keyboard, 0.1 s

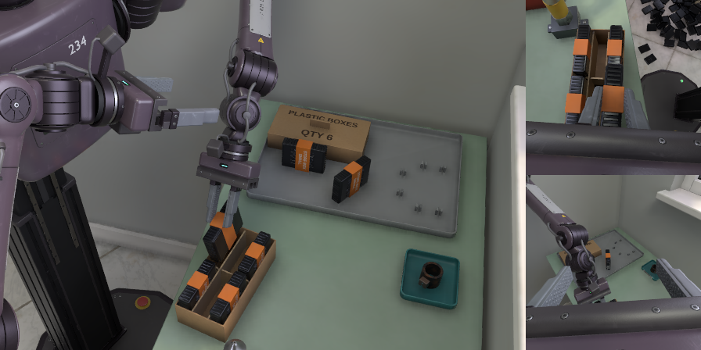R -114 573 715, 73 42 54, 64 -13 -76, 110. L -85 908 769, -20 79 -58, -89 10 45, 27. Base. Camera 1052, 0 72 70, 100 0 0

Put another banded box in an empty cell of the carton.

L> a1 f1 i1 x4
